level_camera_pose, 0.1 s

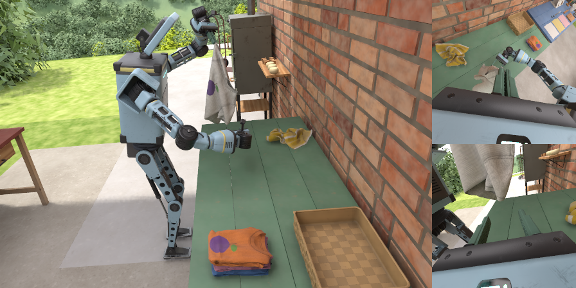R 39 759 1671, -22 12 97, 98 0 22, 60. L -36 289 1848, 35 69 -63, -76 -18 -62, 3. Base. Camera 1717, -4 45 89, 100 9 0
R510690668478512597598500522060 L491572712535569437424482438003 B500500500

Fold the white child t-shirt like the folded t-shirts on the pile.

R509690670476512596597500524060 L489572712534570437421485441005
